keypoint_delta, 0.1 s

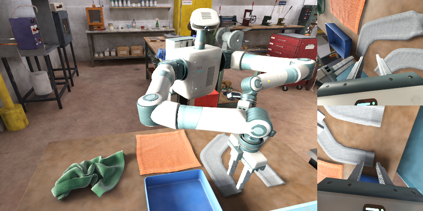R 281 562 466, -1 100 7, 25 7 -97, 48. L 351 534 650, -28 80 -54, 55 59 59, 48. Base. Camera 1499, 0 49 87, 100 0 0

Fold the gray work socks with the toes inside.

R500500500 L495498529520514545516537531
